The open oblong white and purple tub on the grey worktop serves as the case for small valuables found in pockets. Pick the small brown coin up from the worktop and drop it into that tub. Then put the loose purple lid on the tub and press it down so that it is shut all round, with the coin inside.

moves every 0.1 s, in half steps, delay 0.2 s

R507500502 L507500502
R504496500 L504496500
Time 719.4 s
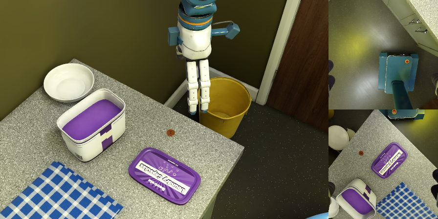C551 R517645387500600500520500402126t500425646i512574647m488574647e601599404 L540646277500600500480500598126t500575645i512426647m488426647e623599294

R504498500
L504500500
hold
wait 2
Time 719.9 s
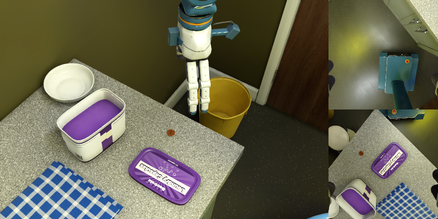C551 R517645387500600500520500402126t500425646i512574647m488574647e601599404 L540646277500600500480500598126t500575645i512426647m488426647e623599294

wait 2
R505500502t500501500i500499500m500499500
R505510507500508500500t500512500i500488500m500488500
R502522512500518500500
R500536517500526500500t500510499i500490499m500490499
R500548522500532500500t500507499i500490499m500490499
R499550524501536502500t500506500i500489500m500489500
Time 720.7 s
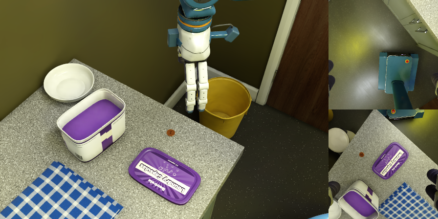C551 R517647388500600500514500401112t500435646i512564647m488564647e601599405 L540646277500600500480500598126t500575645i512426647m488426647e623599294

R499550524501538502500t500506500i500488500m500488500
R500550523500538500500t500506500i500488498m500488498
R500550523498536501500t500507500i500488494m500488494
R499552524500536500500t500508500i500487488m500487488
R499552524501536502500t500509499i500487486m500487486
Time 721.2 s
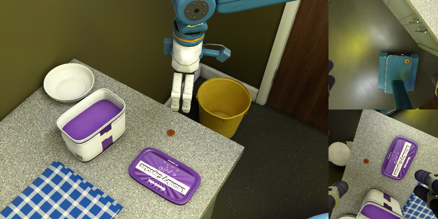C551 R516661394500600500482500402086t500445646i512548646m488548646e600599409 L540646277500600500480500598126t500575645i512426647m488426647e623599294

R499550524501538502500t500509496i500490490m500490490
R499550524500538500500t500509492i500497495m500497495
R499550524500536500500t500510489i500498499m500498499
R499550524500536500500t500512490i500498499m500498499
R499550524501536502500t500511498i500494498m500494498
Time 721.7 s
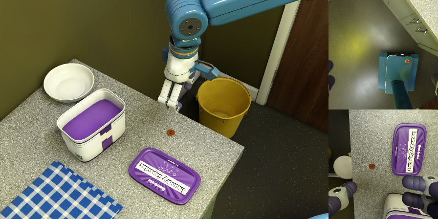C551 R514675400500600500450500413055t500458642i512530631m488530631e597600415 L540646277500600500480500598126t500575645i512426647m488426647e623599294

R499552524501538502500t500499499i500499500m500499500
R499550524500538500500t500499496i500501501m500501501
R499550524500536500500t500499495
R499550524500536500500t500502496
R500552523501538502500t500503500i500497499m500497499
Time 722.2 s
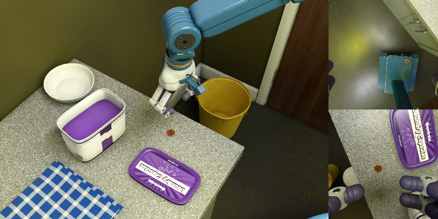C551 R512689406500600500424500435043t500467633i512527630m488527630e593603421 L540646277500600500480500598126t500575645i512426647m488426647e623599294

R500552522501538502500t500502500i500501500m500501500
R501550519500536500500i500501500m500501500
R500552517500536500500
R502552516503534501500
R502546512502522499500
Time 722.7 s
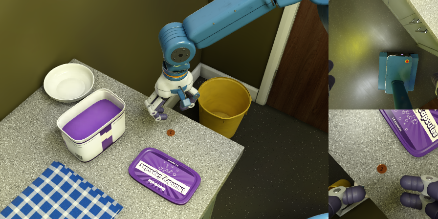C551 R511702410500600499408499461040t500470630i512528631m488528631e587608426 L540646277500600500480500598126t500575645i512426647m488426647e623599294

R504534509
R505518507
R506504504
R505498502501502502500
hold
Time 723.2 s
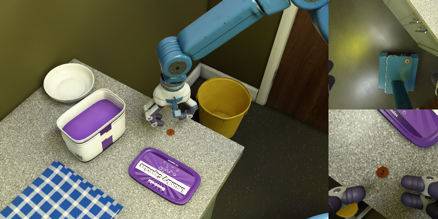C551 R510714413500600500402500480041t500470630i512529631m488529631e583612428 L540646277500600500480500598126t500575645i512426647m488426647e623599294

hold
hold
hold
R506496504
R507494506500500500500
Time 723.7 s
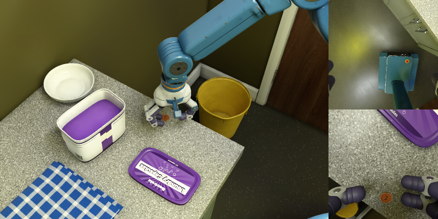C551 R511714413500600500402500480041t500470630i512529631m488529631e583612428 L540646277500600500480500598126t500575645i512426647m488426647e623599294

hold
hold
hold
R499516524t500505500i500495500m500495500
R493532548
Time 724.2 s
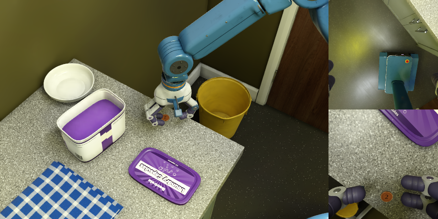C551 R511714414500600500402500480041t500470630i512529631m488529631e583612428 L540646277500600500480500598126t500575645i512426647m488426647e623599294

R489544560i500495500m500495500
R490546557t500502499i500498499m500498499
R496538540t500501500i500499500m500499500
R502524523t500501499i500497499m500497499
R504508509t500501500i500499500m500499500
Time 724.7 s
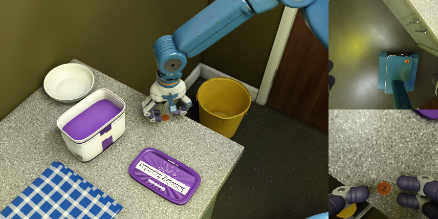C551 R508723424500600499402500480031t500475630i512524630m488524630e579618436 L540646277500600500480500598126t500575645i512426647m488426647e623599294

Rt500502499i500497500m500497500
Rt500500501i500501501m500501501
hold
hold
R505504502t500499500
